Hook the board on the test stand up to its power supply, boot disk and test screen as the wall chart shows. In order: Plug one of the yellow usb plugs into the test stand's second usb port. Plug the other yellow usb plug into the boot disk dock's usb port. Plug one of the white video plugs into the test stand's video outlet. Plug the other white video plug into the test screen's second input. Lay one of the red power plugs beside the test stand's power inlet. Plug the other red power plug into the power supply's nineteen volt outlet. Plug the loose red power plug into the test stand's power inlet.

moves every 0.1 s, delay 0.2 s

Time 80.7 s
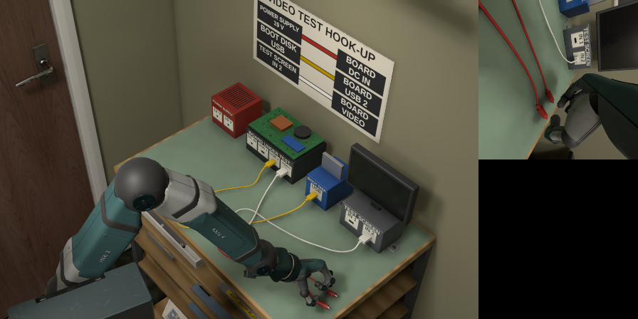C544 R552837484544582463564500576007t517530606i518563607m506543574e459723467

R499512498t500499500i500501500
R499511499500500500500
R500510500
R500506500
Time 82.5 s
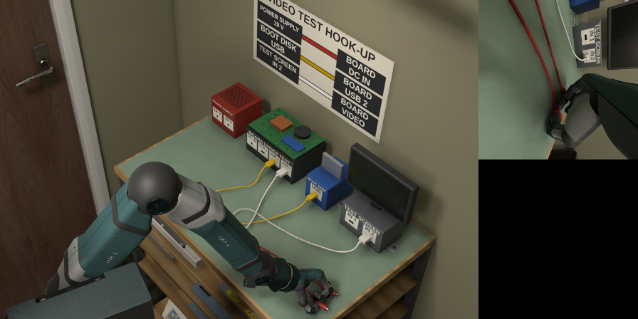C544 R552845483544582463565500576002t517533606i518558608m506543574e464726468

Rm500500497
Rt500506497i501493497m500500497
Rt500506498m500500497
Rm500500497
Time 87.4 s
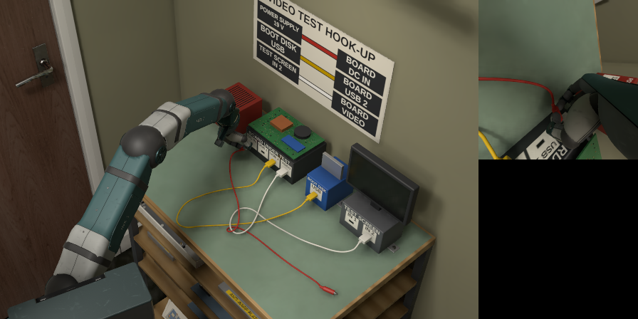C544 R506836612567574499444551565001t518534606i519557608m506544564e450752522

R502499501
R502499501
Rt500504498
Rt500505498i500495497
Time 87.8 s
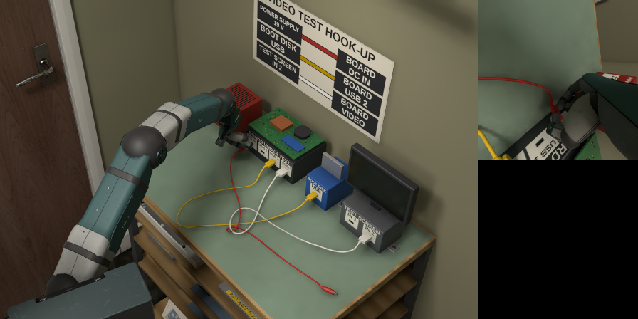C544 R507836612567574499444551565001t518534606i519557608m506544564e450753522

Rt500506498i501494497m500500499
Rt500506497
Rt501509496i502492495
Rt502516491i503485490m500500501
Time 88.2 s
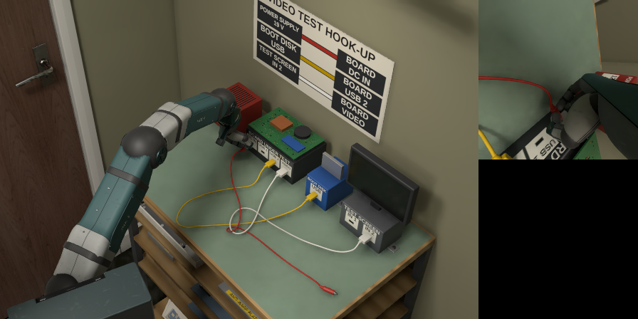C544 R507836612567574499444551565001t518534606i519557608m506544564e450753522

R501500501t503523485i505479484
Rt502522486i504480485m500501500
R502499501t503524484i505478483
R503499502500501500500m500500499
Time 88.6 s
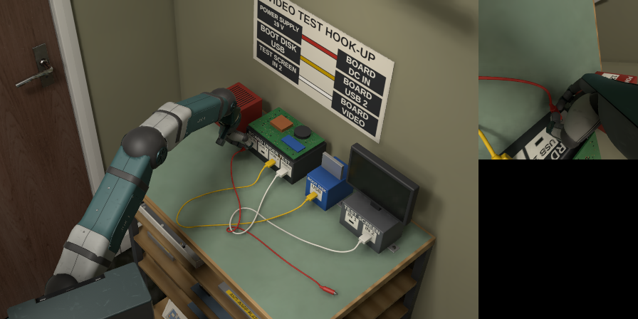C544 R507836612567574499444552565001t518535607i519557608m506545564e451753522

R504499503i505479484m500500499
R505498503t502524483
R505498504
R505498504
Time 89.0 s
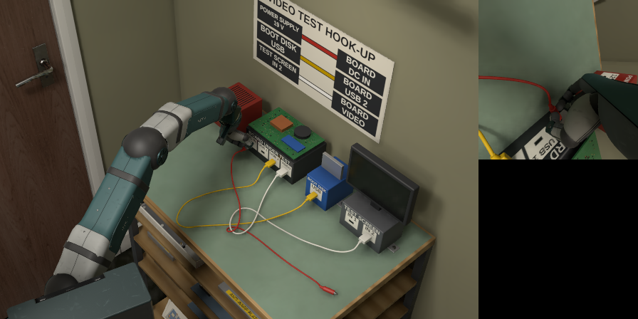C544 R508835613567574499444551565001t519534607i519556607m506545563e451754523

R505499504i504481487
R506500504
R506500503t502525481i504483490
R504501503t502522484i503485493
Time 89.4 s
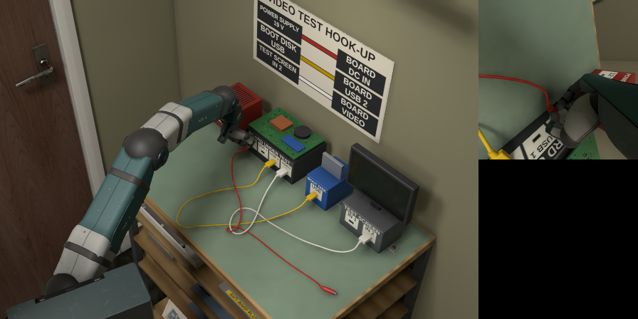C544 R509834614567574499445551566000t519538606i520550602m506545563e451755523

R501499502i503484491
R500498502t502519487i504483489
Rt502521486i504482488
R500501501
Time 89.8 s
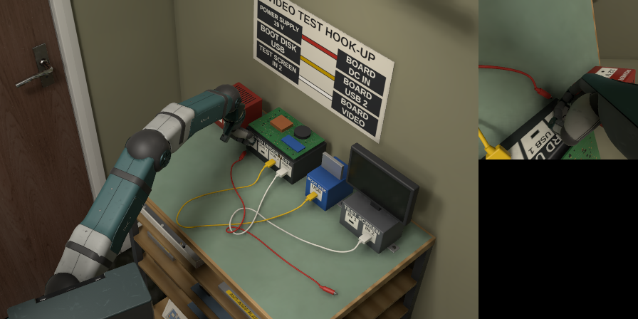C544 R510835615567574499445551566000t519541604i520549605m506545563e452757524

Rt503521485i504482487
Rt503521484i504482486
R499499499t503519485i504484487m500500499
R491493493t502511491i503492493m500500502
R483486486500499500500t500497498i500506500m500498504
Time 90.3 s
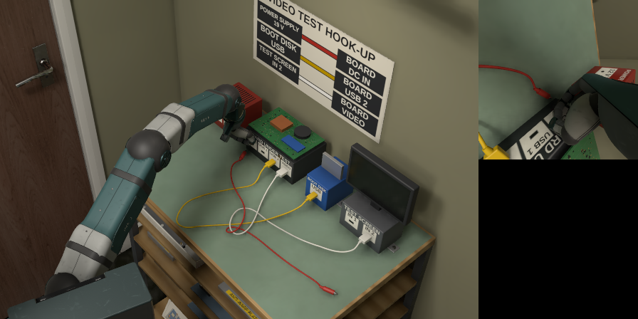C544 R510835615567574499445551566000t518542605i520550606m506545563e452757524

R480481482500498500500t499485501i498517502m500498510
R479478481t499484502i498518504m500499506
R479471476t499489502m500500506
R482466467501502500500i500504501m500501504
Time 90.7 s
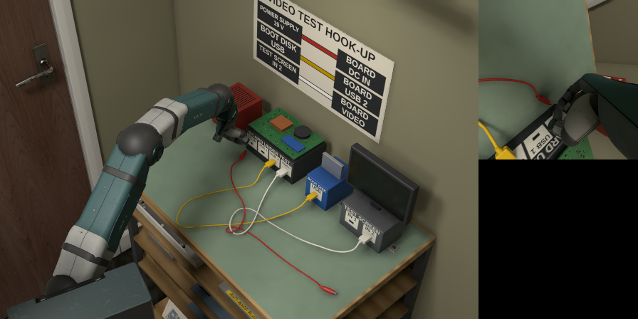C544 R503828609568574500444551565003t518533605i519560607m506543569e447743517

R498476456504509501500t500501500
R517490447506515501500t500501500i500498499
R528499444507519501500t500501500
R531502444508520501500t500501500
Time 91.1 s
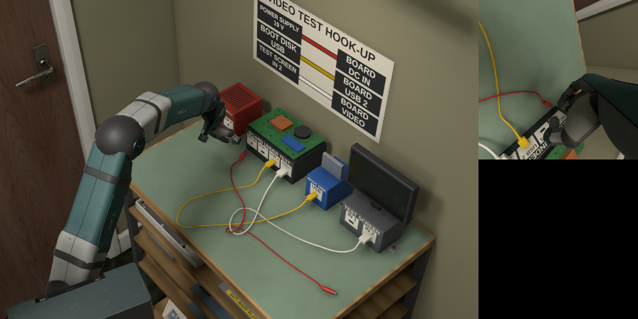C544 R501817589567574497451547574014t517527606i518567608m506544574e442728501

R532503443508520501500
R533503443508521501500
R534503443508521501500i500499500
R534504443508521500500t500501500
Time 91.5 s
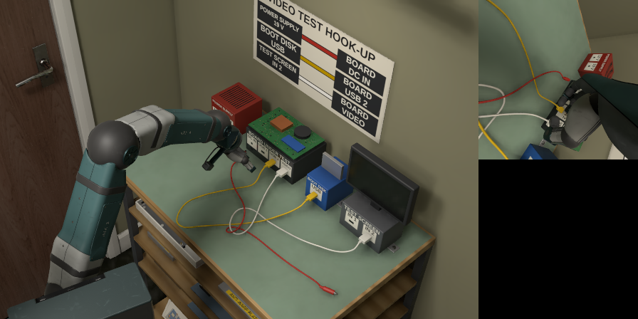C544 R514818565563577487477535591012t517528606i518566608m506544574e442721488

R534504443509521499500
R534503442509522499500
R534503441509522499500
R535503441509521498500
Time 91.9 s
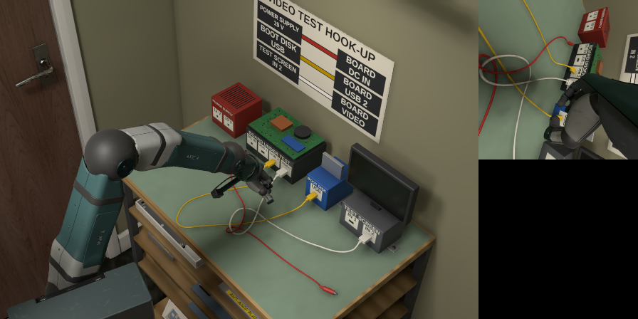C544 R528820540557579478508522597011t517528606i518565608m506544574e443718479

R534504441508521498500
R534504441508521498500
R533508444508520497500
R531513449507517497500
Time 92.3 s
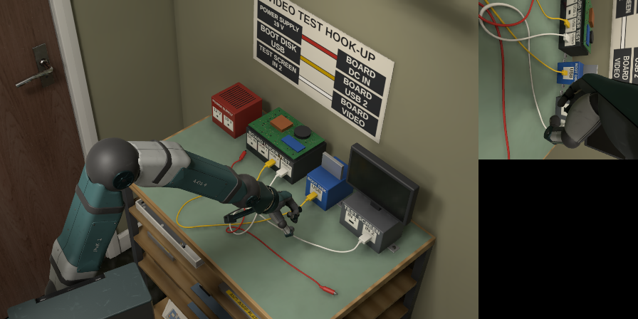C544 R540822518551581472536510593011t517529606i518565608m506544574e447718472

R527521459504513498500
R522527469501508499500
R517526478500505499500
R512521485500503499500
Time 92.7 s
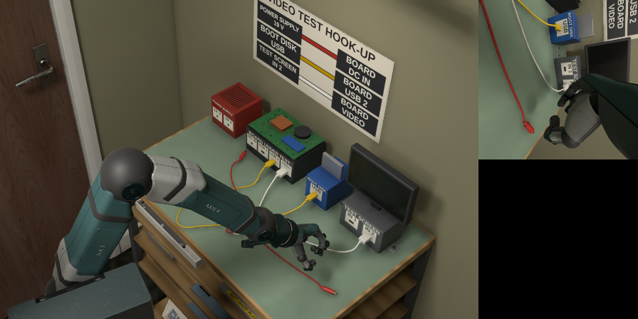C544 R552829499546583468556500583011t517529606i518565608m506544574e456722470

R506512492
R502504497
hold
R500500499500500500500
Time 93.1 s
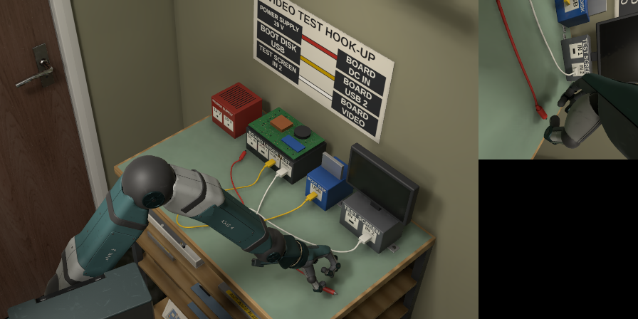C544 R557836494546582466560500580011t517529606i518565608m506544574e462725470

hold
hold
R500506500504503501500
R501513499507506502500
R502515499505505501500
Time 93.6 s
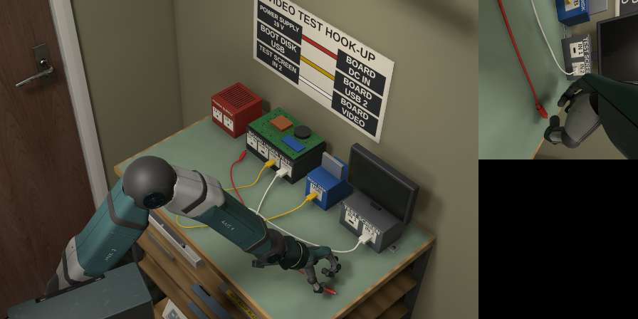C544 R557837494544583467561499579011t517529606i518565608m506544574e462726471

R501513500503503501500
R499512500
R500511500
R500507500
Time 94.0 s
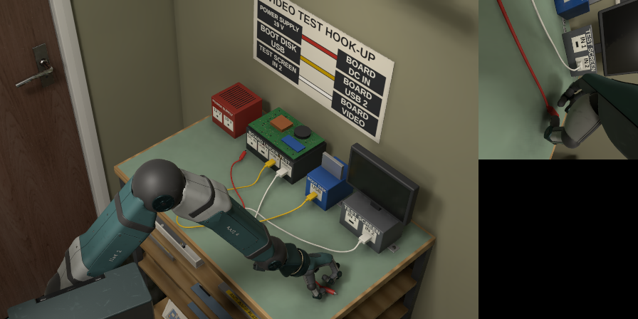C544 R557844494541586469566496575011t517529606i518565608m506544574e466729471

hold
hold
Rt501504501i500495500
hold
Ri500495500
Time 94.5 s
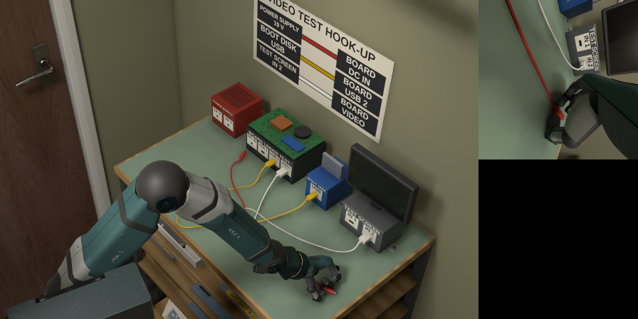C544 R557845494541586469566496575008t517530606i518563608m506544574e467729472

Ri500495500
Rt501502500
Rt501502500i501495500
Ri501495500
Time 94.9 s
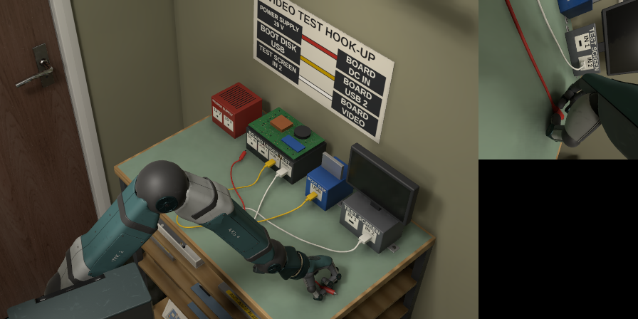C544 R557845494541586469566496575003t517533606i518559608m506544574e467729472

Rt501500499i500498499m500500499
Rt501503498i501496498m500500497
Rt501506497i501495496
Ri501495497m500500497
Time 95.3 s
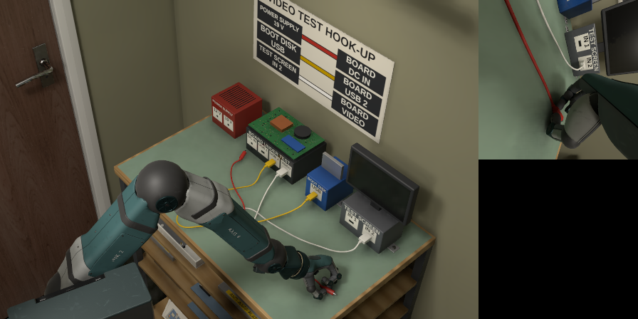C544 R557845494541586469566495575002t517533606i519557607m507544573e467729472

Rt500506498i501493497m500500497
Rm500500497
Rm500500497
Rm500500497
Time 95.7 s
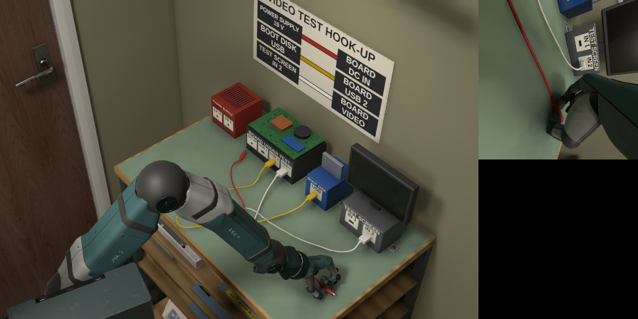C544 R557845494541586469566495575001t518535605i518557607m507544569e467729472

hold
R499499500m500500497
R498487500499499502500
R493474502498498503500t500505498i501494497m500500497
R475475507496495505500t500502499i501496498m500501498
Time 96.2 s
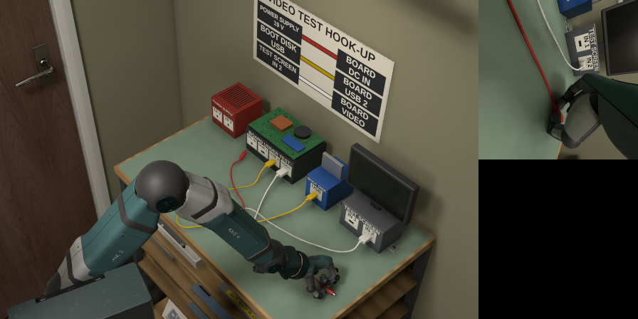C544 R557844494541586469566496575001t518534606i518557608m507544565e465728471

R458484512494491507500i501497498m500501499
R450491515493489508500i501496498m500500501
R447494516493489508500t500503499i501496497m500500501
R446496518493487508500i501495497
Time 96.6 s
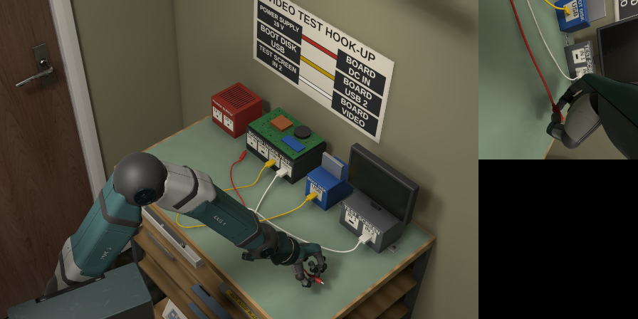C544 R544835497537587467558507581001t518534606i519557608m507545563e452720470

R447496520493486508500t500504498m500500499
R448497524494485506500t500505498i501494496
R450498528494483505500t500506498i501493496
R452498533494481503500
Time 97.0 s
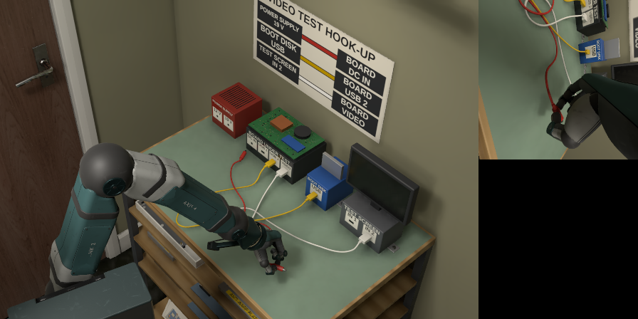C544 R518833506536587465536522591001t518535606i519557608m507545563e439715469

R454499537496480502500i501492496
R456500541497480501500
R458500544497479500500
R459500545498479499500
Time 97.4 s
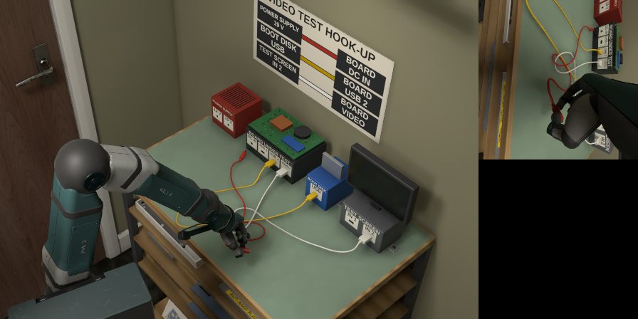C544 R501832518543585469511529595001t517534606i518557608m507545563e431713469

R459501546499479498500
R460501546499479498500
R461501547499480498500
R465501550499481498500
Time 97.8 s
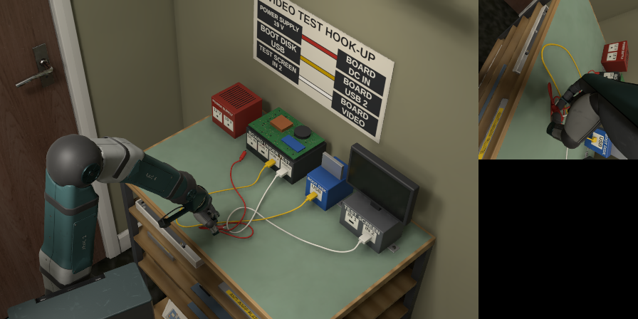C544 R485832536553583481482533593001t517534606i518557608m507545563e428713473

R471501552499483498500
R479501553498486499500
R486500553499488499500
R493501552499490498500
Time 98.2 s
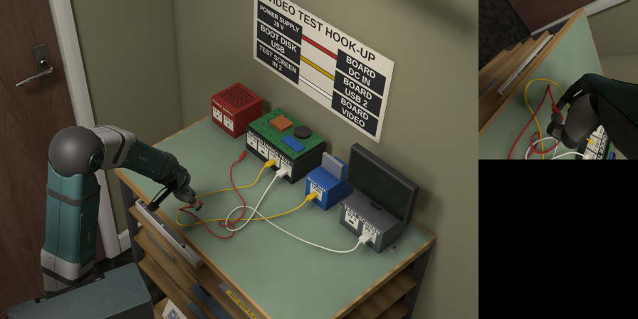C544 R473832557559581494459536584001t517534606i518557608m507545563e429716484

R499501551499492498500
R504501550499494499500
R507501549499494499500
R508500549499494498500
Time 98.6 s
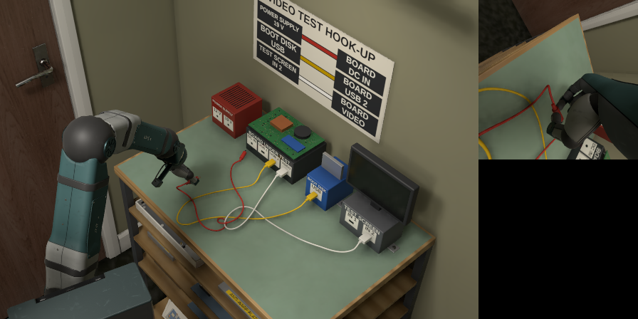C544 R471832580561579500449539577001t517534606i518557608m507545563e432723498

R509500549499495498500
R509501549500496499500
R509501548500495498500
R510501547499495498500
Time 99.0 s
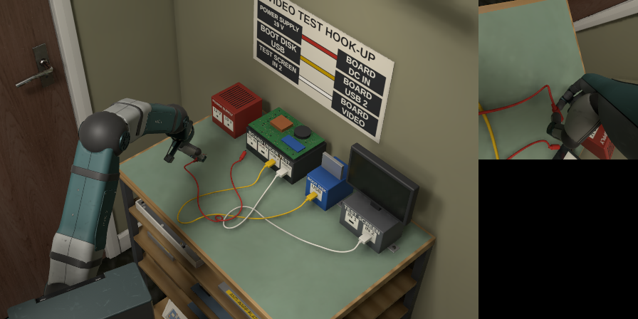C544 R476833604562578503444542571001t517534606i518557608m507545563e436734512

R511502545499496499500
R513504536500498499500
R514506526
R515507519
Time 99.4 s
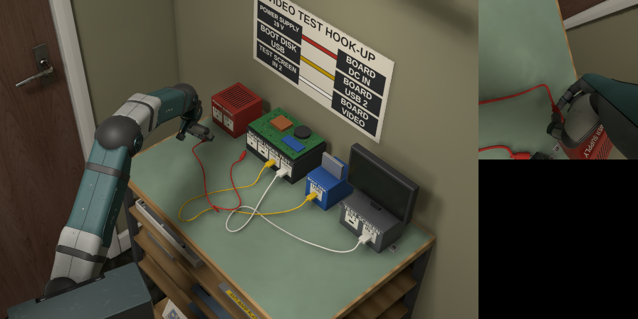C544 R481834623563577504441545567001t517534606i518557608m507545563e439750525

R514507514501501499500
R509505507
Rt500505498
Ri501493496
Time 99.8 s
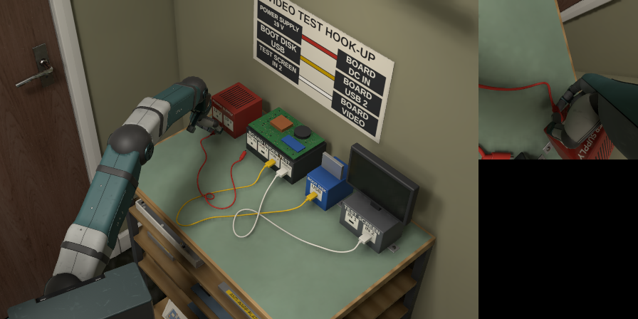C544 R486837629564577504441545568001t517534606i518557608m507545563e442759530

Rt500502499i501496497
Rm500500501
hold
R500499501m500500502
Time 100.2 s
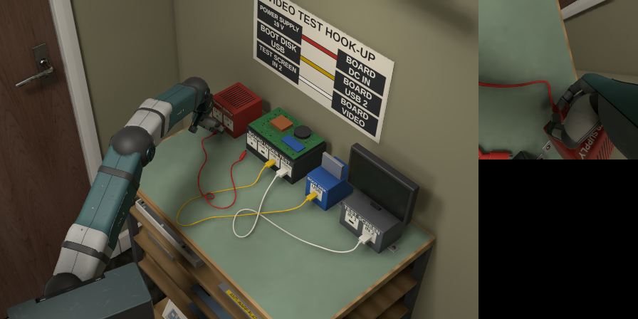C544 R486837629564577505442545568001t517534606i518557608m507545563e442759529

R502500503
R504501505
R504501505
R504500504
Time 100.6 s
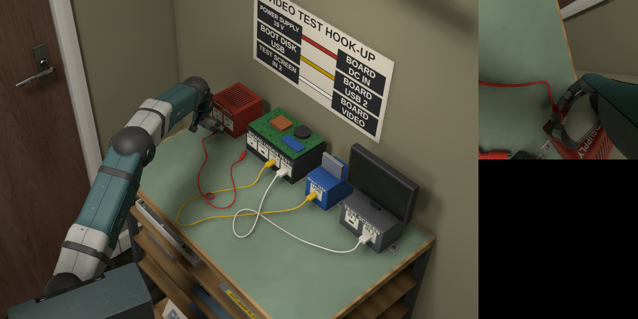C544 R487836630564577505442545568001t517534606i519557608m507545565e443761530

R503500502
R502500501
R502499501
R502499501500501500500
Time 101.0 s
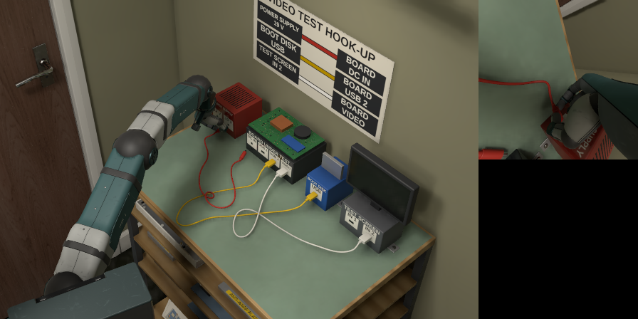C544 R488837632564577505442545568001t517534606i519557608m507545565e443764531

R502500502
hold
R501500501
R502500501t500503499i501495497
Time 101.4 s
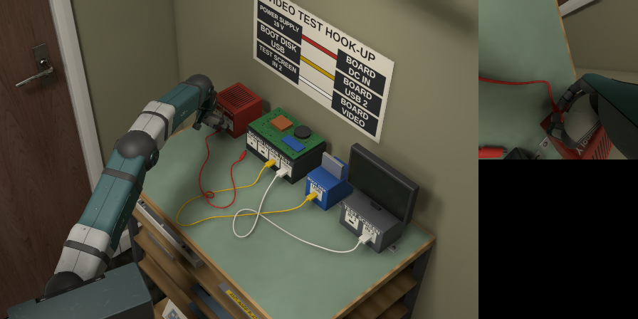C544 R489837632564577504442545568001t518534606i519557608m507545565e444765532

Rt500504499i501494497m500500499
R501500501t499505498
Rt499506498i501493497m500500498
Ri501493496
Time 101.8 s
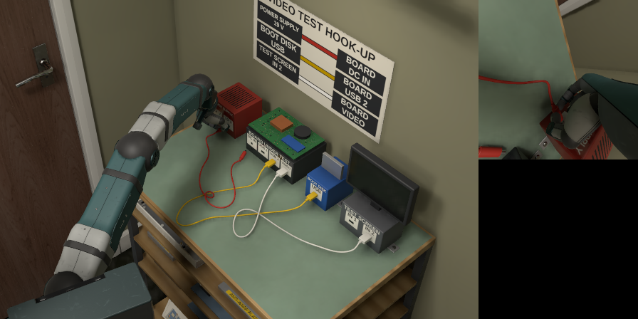C544 R489837633564577504442545568002t518534606i519556607m507545565e444766532

R501500501t500510496i502490494
Rt501517491i503484489m500500501
Rt502524485i505479483
hold
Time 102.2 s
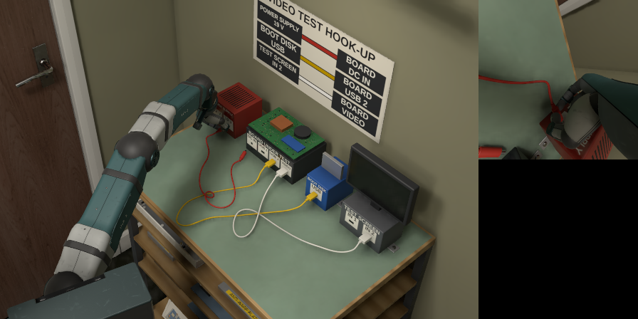C544 R489837633564577504442545568001t518534607i519556608m507545563e444766532

R502500502t502524484i504478483m500500499
R502499503i505478483
R503499503
R504499503
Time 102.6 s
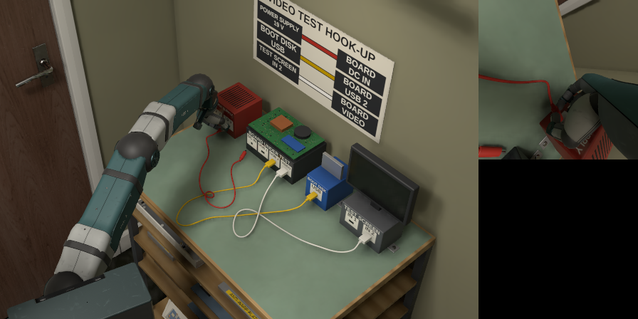C544 R489836633564577504442545568001t518534607i519556608m507545563e444766532

R504499503
R504498503
R505498503
hold
